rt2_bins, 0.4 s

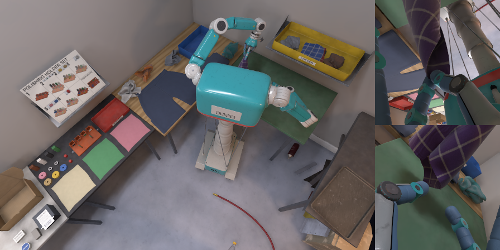R 365 -182 964, 25 95 -18, 97 -25 -1, 31, tips 0 -22 123, 96 0 109, 0 22 123, -96 0 109. L 396 -9 1205, -35 15 -92, 0 -99 -16, 0, tips 0 -2 122, 83 0 119, 0 -8 128, -85 0 117. Base. Camera -792 -85 2350, 40 22 -89, 35 -93 -8

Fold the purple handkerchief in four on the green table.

0 128 128 128 128 128 128 193 128 128 128 128 128 128 128 128 128 128 128 128 128 128 128 128 128 128 255 128 128 128 128 128 128 128 128 128 128 128 128 128 128 128
